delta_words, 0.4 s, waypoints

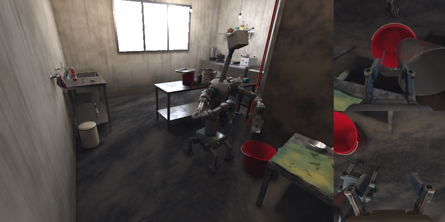R 621 747 1345, 21 97 -15, -55 -1 -84, 96. L 1029 906 1633, 1 100 -1, 53 1 85, 48. Base. Camera 1537, 0 40 91, 100 0 0

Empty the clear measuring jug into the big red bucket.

R down 1 tipaway 0 L right 1 down 4 near 10 tipaway 0 close 9 B500500500
